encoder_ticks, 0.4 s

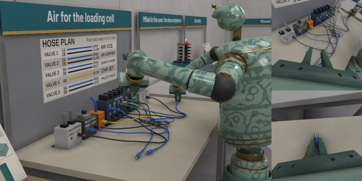R joints 103 59 -127 82 -143 80 95, 528 -553 18, 12 -56 -82, -98 -21 0, 14. L joints 131 100 -107 102 -78 86 -78, 437 442 265, 45 -62 -65, -81 -58 0, 28. Torso joints 275. Base. Camera -104 1609 532, 40 -90 -20, -92 -40 0
3218,2714,607,2979,419,2953,3124,14,3535,3189,830,3211,1157,3026,1157,28,275,0,0,2048

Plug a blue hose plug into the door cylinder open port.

3268,2726,585,3014,424,2961,3094,7,3535,3190,830,3211,1157,3026,1155,28,275,0,0,2048
